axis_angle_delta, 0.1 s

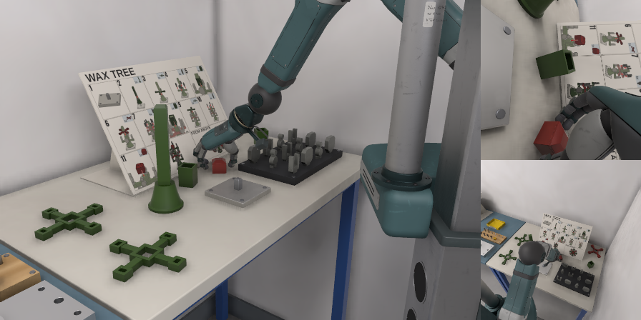R 344 519 823, 49 4 -87, -11 99 -2, 50, tips 15 14 124, 21 79 125, 4 79 125. Base. Camera -727 365 1220, 94 8 -34, 9 -100 1

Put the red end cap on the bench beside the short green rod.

position: 0.0 0.0 -0.3; rotation: 0.37 0.54 0.76 0.2; gripper: 5.0; thumb: 0.0 0.0 -0.1; index: 0.0 0.0 0.0; middle: 0.0 0.0 0.0
